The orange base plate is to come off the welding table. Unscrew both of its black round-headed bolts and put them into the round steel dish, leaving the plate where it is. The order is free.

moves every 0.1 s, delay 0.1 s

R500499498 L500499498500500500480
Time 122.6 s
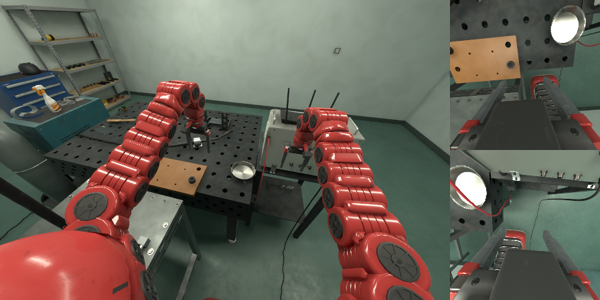C541 R579634373500600500597500475080e574567324 L470618386500600500597500475080e453556340

L499501499501503497500
L496506500503508492500
L491517501505516485500e463530495
Re498498501 L484532502506525479500e450539493
Re499498501 L479546502506530480500e451544494
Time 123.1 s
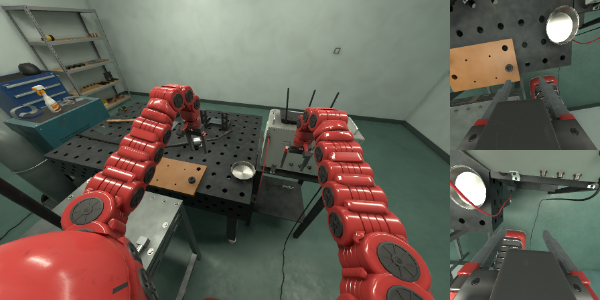C541 R579635373500600500597500475080e574567324 L469621386509600502594492466060e448560339

Re498498502 L476557502505531486500e462543498
L475565501504529495500e479537501
Re498498501 L474570500503526504500e496532505
L475573499503524512500e510528506
R501499497 L476571499503523517500e519526507
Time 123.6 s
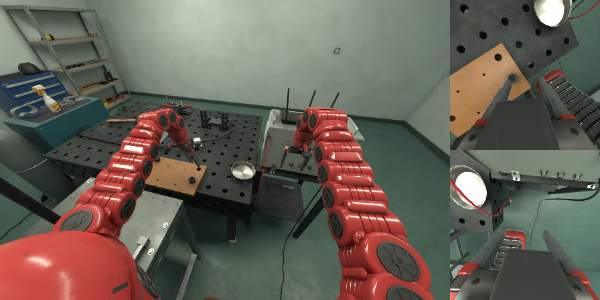C541 R579635373500600500597500475080e574567324 L460645388522597500571484432060e435575338

Re499498500 L479563499503520518500e523522507
L482551499503516517500
L488534499502511513500
L493518499
R500499498
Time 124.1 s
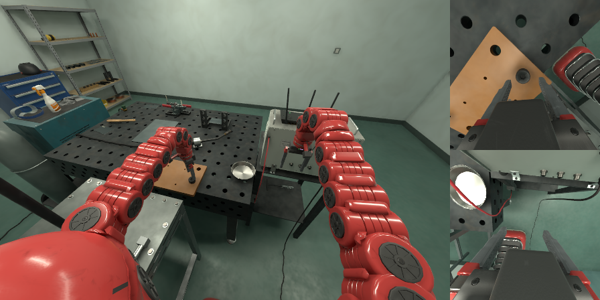C541 R579635373500600500597500475080e574567323 L452667388502600499555498417060e442583341

hold
hold
hold
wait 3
L501498497
hold
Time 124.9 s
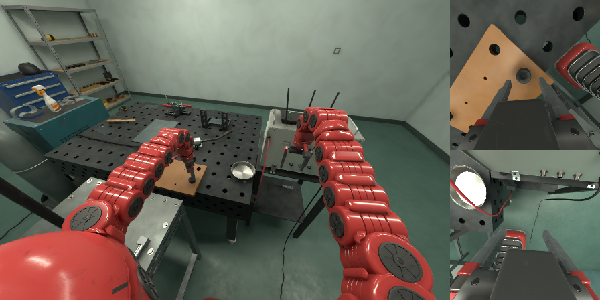C541 R579635373500600500597500475080e574566324 L452668388500600500554500416060e443583341

hold
hold
L500499499500500500492
L500503499
L500508499
L500514499
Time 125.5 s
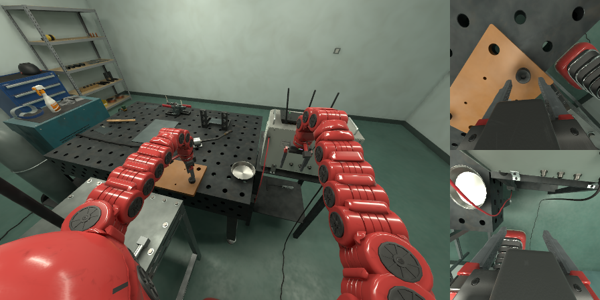C541 R579635373500600500597500475080e574566324 L452668388500600500554500416052e443583341

L499520499
L499522499
L499523499501500500500
L499519500
L500514500
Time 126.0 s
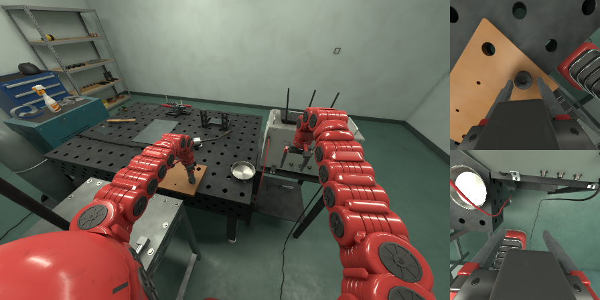C541 R579635373500600500597500475080e574566324 L452677388500600499554499416052e444588342

L500508499
hold
hold
L500499499500500500478
hold
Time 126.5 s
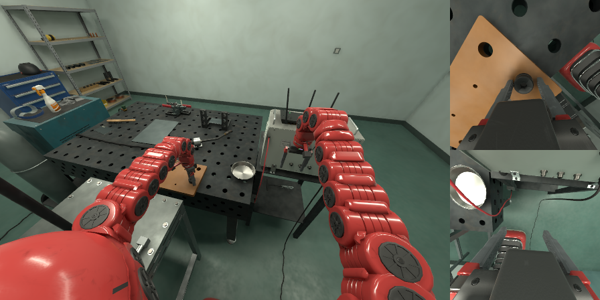C541 R579635373500600500597500475080e574566324 L452680388500600500554500416052e444590342

hold
hold
hold
hold
L502498497500478500500
L502498497500455500500
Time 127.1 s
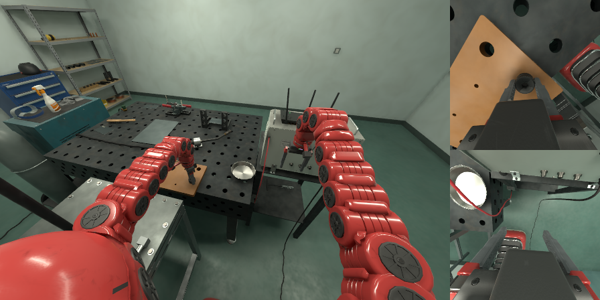C541 R579635373500600500597500475080e574566323 L451680388500600500554500416039e444590342

L501498497500434500500e505496505
L501498498500425500500e504499504
L501498498500423500500
Re498498502 L501498498500423499500e501503502
L501498498500424499500
